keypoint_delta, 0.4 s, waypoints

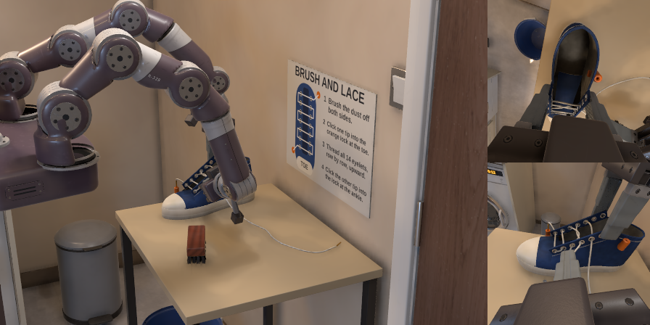R -97 682 1684, -37 34 86, 81 -34 48, 0. L -76 651 1783, 0 100 0, 51 0 -86, 57. Base. Camera 782, 0 35 94, 100 1 0

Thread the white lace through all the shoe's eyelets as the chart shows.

R495502477489503494510495507 L500500500495500509505500491 B500500500
